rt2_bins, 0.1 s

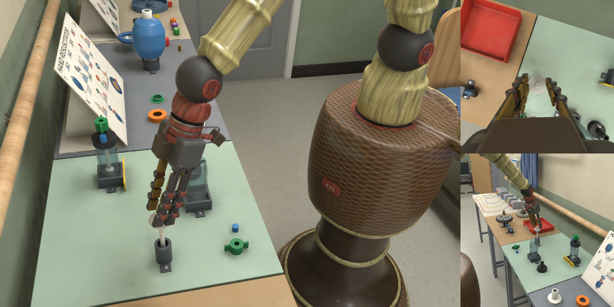R 707 -41 155, 34 -2 -94, -6 -100 0, 40. Camera 976 507 759, -50 -62 -61, -79 61 4

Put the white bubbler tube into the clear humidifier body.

0 128 128 127 128 128 128 178
